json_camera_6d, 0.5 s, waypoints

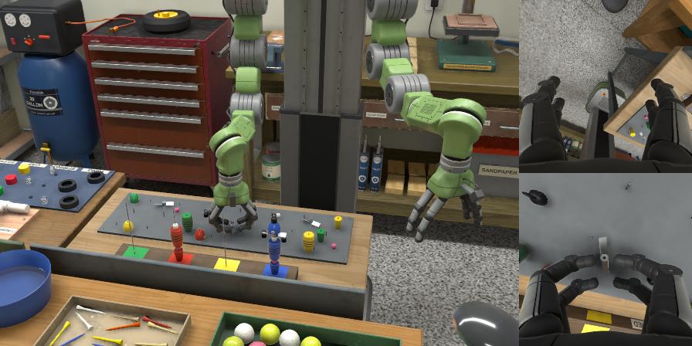R -70 150 1465, 3 87 50, 99 -8 8, 21, tips 19 -19 131, 18 18 131, -18 18 130, -18 -18 130. L 410 116 1203, 3 87 50, -95 18 -26, 126, tips 18 74 147, 18 -74 147, -18 -74 147, -18 74 147. Base. Camera 871, -2 -87 -50
{"right": {"position": [-0.070, 0.150, 1.465], "rotation": [-0.113, -0.491, 0.864, 0.993, -0.079, 0.084], "gripper": 0.021, "thumb": [0.019, -0.019, 0.131], "index": [0.018, 0.018, 0.131], "middle": [-0.018, 0.018, 0.130], "ring": [-0.018, -0.018, 0.130]}, "left": {"position": [0.410, 0.116, 1.203], "rotation": [0.312, 0.466, -0.828, -0.950, 0.181, -0.257], "gripper": 0.126, "thumb": [0.018, 0.074, 0.147], "index": [0.018, -0.074, 0.147], "middle": [-0.018, -0.074, 0.147], "ring": [-0.018, 0.074, 0.147]}, "base": [0.000, 0.000, 0.000]}

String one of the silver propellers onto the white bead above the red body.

{"right": {"position": [-0.069, 0.163, 1.472], "rotation": [-0.112, -0.491, 0.864, 0.993, -0.079, 0.084], "gripper": 0.009, "thumb": [0.019, -0.013, 0.131], "index": [0.018, 0.011, 0.131], "middle": [-0.018, 0.011, 0.130], "ring": [-0.018, -0.012, 0.130]}, "left": {"position": [0.410, 0.116, 1.203], "rotation": [0.312, 0.467, -0.828, -0.950, 0.180, -0.257], "gripper": 0.126, "thumb": [0.018, 0.074, 0.147], "index": [0.018, -0.074, 0.147], "middle": [-0.018, -0.074, 0.147], "ring": [-0.018, 0.074, 0.147]}, "base": [0.000, 0.000, 0.000]}
